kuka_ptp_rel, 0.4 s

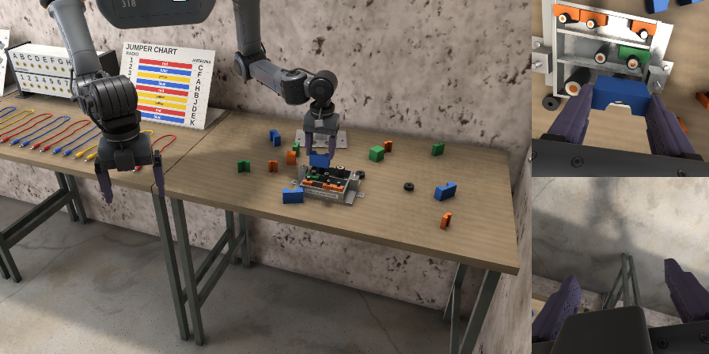R joints 31 -11 -12 81 -7 -114 22, 565 -80 259, 0 0 -100, 0 -100 0, 94. L joints -22 1 19 119 43 -101 87, 254 414 114, 0 0 -100, -54 -84 0, 58. Torso joints 710. Base. Camera 1351 55 775, -83 14 -55, 19 98 -3

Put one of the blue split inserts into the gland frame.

L: PTP_REL {A1 0.48, A2 -1.33, A3 1.06, A4 -1.26, A5 0.07, A6 1.43, A7 -1.70}
L: GRIP(48.2)
